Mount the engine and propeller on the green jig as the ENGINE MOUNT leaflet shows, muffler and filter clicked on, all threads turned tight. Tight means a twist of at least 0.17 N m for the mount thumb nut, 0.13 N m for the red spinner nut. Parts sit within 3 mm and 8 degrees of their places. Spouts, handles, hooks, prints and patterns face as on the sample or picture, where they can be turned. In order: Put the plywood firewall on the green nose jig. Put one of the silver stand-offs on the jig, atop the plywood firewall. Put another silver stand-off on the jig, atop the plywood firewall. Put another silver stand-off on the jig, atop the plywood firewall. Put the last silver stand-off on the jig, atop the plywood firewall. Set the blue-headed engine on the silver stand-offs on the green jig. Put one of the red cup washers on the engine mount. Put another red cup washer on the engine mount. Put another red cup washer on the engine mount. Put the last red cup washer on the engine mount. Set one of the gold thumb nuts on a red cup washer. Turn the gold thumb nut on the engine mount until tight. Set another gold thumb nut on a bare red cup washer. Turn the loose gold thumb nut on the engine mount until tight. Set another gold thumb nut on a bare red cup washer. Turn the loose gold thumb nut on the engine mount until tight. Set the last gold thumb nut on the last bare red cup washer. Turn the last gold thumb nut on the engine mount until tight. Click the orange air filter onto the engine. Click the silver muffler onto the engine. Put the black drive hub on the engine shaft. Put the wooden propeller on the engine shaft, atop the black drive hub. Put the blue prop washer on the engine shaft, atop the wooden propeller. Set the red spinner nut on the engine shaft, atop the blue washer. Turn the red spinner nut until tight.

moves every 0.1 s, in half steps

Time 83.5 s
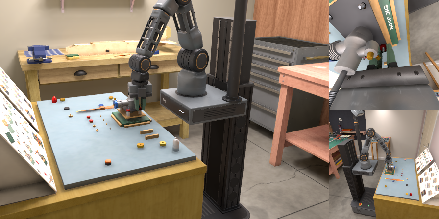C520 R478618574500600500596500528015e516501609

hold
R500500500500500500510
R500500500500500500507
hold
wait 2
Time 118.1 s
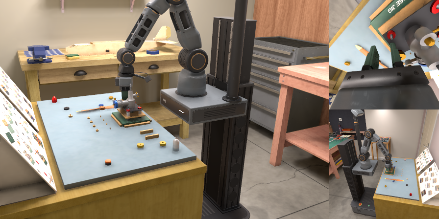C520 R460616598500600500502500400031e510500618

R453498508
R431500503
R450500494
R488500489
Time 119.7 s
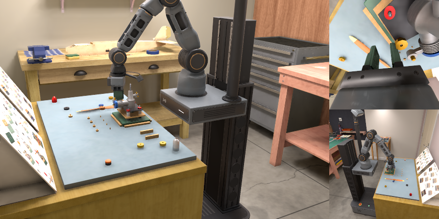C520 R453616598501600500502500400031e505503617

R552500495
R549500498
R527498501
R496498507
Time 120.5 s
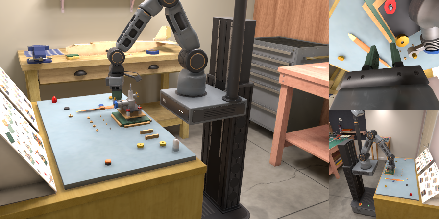C520 R450616598501600500502500400031e504503618

R524500490
R544500495
R552500495
R549500498
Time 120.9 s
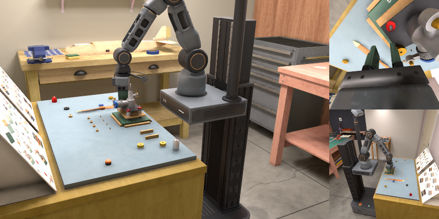C520 R458616598500600500502500400030e508501618

R530500501
R506500506
R496500507
R497500506
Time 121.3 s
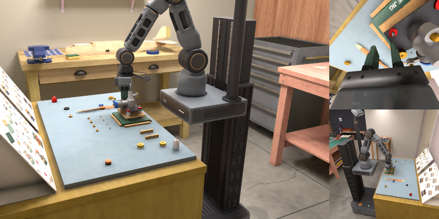C520 R460616599501600500502500400031e510501619

hold
hold
R460500501
R429500498
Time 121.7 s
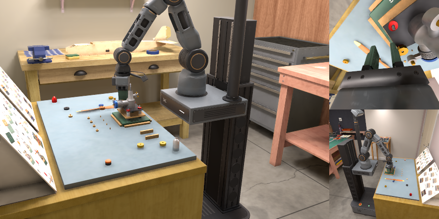C520 R454616599501600500502500400031e508501618

R449502492
R490500487
R524498490
R542498496
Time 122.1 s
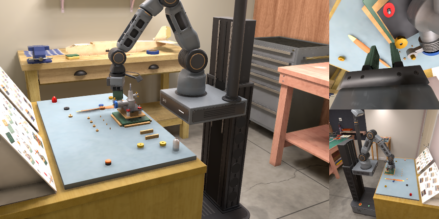C520 R452616598500600500502500400030e505503617

R559500496
R557500496
R531500502
R500500508
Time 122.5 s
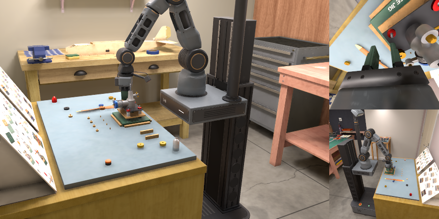C520 R460616598500600500502500400031e510500618

R458500506
R429500504
R451492502499506499500
R489482503500516497500
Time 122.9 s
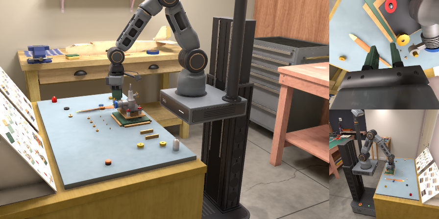C520 R450615599502600499499499400031e504503618

R510478504500534494500
R514484503500552492500
R517490500498564490500
R518494495494570489500
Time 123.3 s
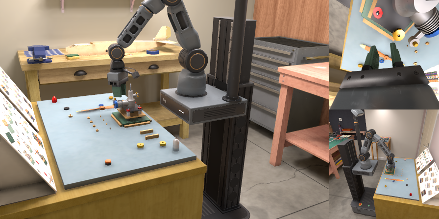C520 R453612599507600497460500409031e507502619

R515496490493572490500
R510500484493574490500
R505502480490574490500
R501506476489572492500
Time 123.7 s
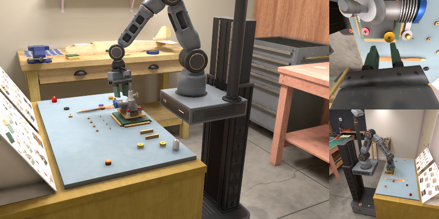C520 R455612596510598485417500444031e507501620

R498510476491560495500
R498516479493548496500
R498520487496528499500
R499520496497512500469
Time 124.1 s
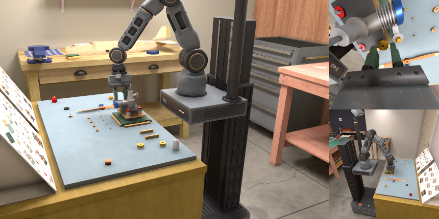C520 R455616592507597478404500471031e505502619

R500512500
hold
hold
hold
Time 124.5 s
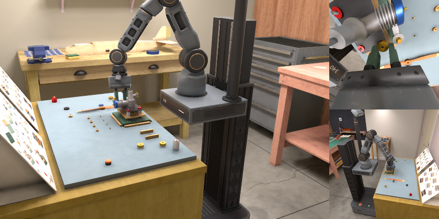C520 R455617592507597478404500472024e504503619

hold
R500500500500502500500
R501500501500518500500
R503500500500536500500
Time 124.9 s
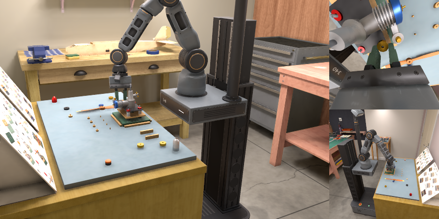C520 R455617592505597477402500481023e505503619

R506500500500546500500
R504500499500548500500
R504500499500548500500
R504500499500548500500
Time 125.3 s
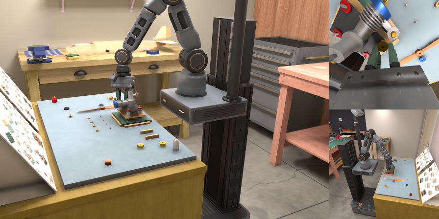C520 R456617592497597477401500515022e508501620

R506500497500548500500
R506500497500544500500
R503500497500528500500
R501500499500512500500
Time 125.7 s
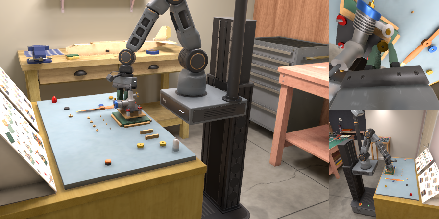C520 R457617592492597479408500538022e510500620

hold
hold
R500500500500502500510
R500500500500502500509
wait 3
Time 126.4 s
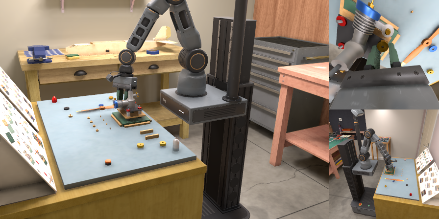C520 R457617592491597479408500539029e510500620

hold
R500494500
R499482501
R492478517500500500507
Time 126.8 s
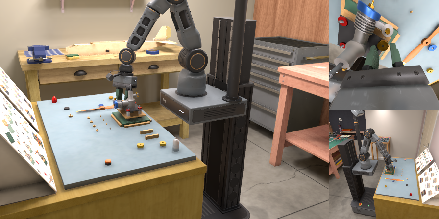C520 R457615592491597479408500540031e512500620

R481482546500498500500
R470490571500492500500
R465500588501488499500
R462506597503486500500
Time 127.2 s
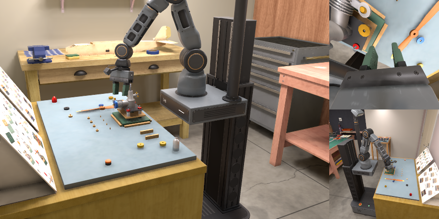C520 R451612606493597478406501535038e510500625

R461508598504482499500
R462508597504478499500
R461510596504476499500
R461510598506476500500
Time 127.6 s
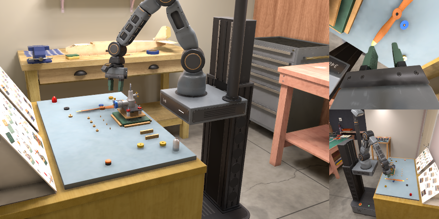C520 R442614627496598479402500520038e502503632

R461514598506478500500
R465522588503484500500
R469536573503490500500
R478540551503494500500
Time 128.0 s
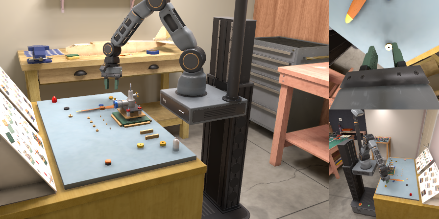C520 R434619646499598481400500508038e493509641

R489534526
R497522509501498501500
R499510501
R500502500500500500500
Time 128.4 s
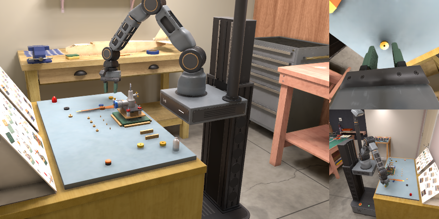C520 R433624650499598482400500506038e489513643

hold
hold
hold
R500510500
R500520500
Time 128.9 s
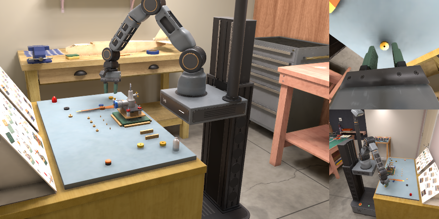C520 R433626650499598482400500506038e489513643

R500528500
R500530500
R500524500
R500516500
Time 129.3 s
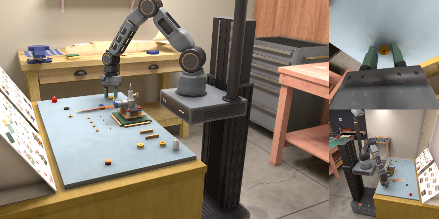C520 R433631650499598482400500506038e486516644

R500508500
hold
hold
R500500500500500500462
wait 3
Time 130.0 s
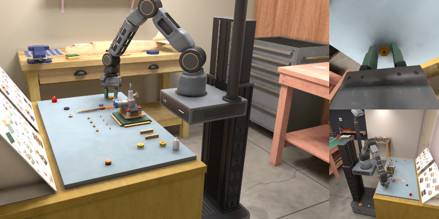C520 R433632650499598482400500506036e485516644

hold
hold
hold
hold
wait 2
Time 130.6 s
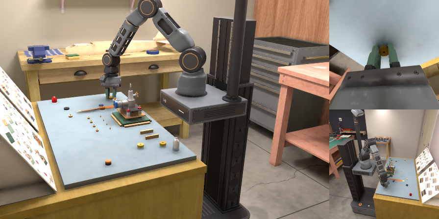C520 R433632650499598482400500506022e485516644

R501486499
R503470494
R511448480500498500500
R522434463500494500500
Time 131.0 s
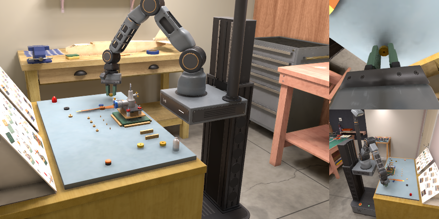C520 R434626648499598482400500506022e489513642

R538440440500490500500
R549456420499488499500
R555472408499486499500
R558480406500484500500
